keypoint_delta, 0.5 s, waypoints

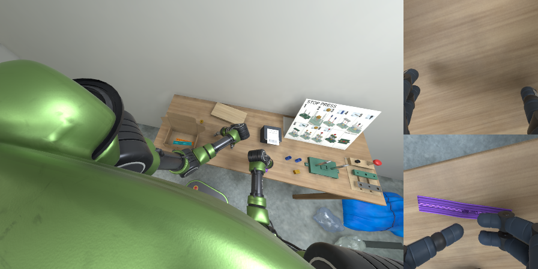R 377 888 218, 11 97 19, -94 4 35, 15, tips 0 -17 130, 12 16 131, -12 16 130. L 154 873 375, -2 100 1, -81 -2 58, 126, tips 0 75 146, 12 -74 146, -12 -74 147. Base. Camera 919, 0 90 44, 100 0 0

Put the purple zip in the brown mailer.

R504502529477508479467505431t500500500i500500500m500500500 L500500500t500500499i500500500m500500500 B500500500
